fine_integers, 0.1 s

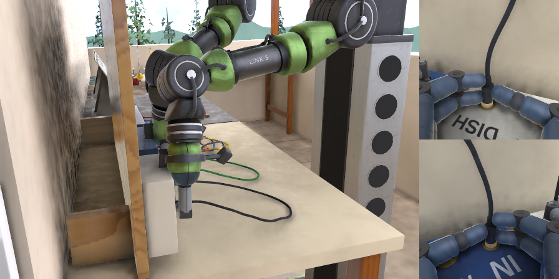R 434 174 63, 5 39 -92, -8 92 39, 6, tips 0 -10 127, 12 12 131, -12 13 131. L 435 272 63, 6 -34 -94, 6 94 -34, 6, tips 0 10 127, 12 -12 130, -12 -14 131. Base. Camera 546 921 395, -25 -92 -30, -96 27 -3
43351,17416,6335,-972,30120,6137,565,0,-1030,12683,1152,1165,13080,-1151,1325,13131,43493,27245,6271,685,30264,-5279,607,0,1046,12667,1152,-1190,13008,-1152,-1352,13061,0,0,0

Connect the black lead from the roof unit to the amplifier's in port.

43513,17409,6352,-968,30130,6153,1806,0,-1930,12983,1152,1765,13080,-1151,1678,13026,43584,27208,6361,702,30269,-5275,1832,0,1946,12967,1151,-1790,13108,-1151,-1752,13061,-30,1,2
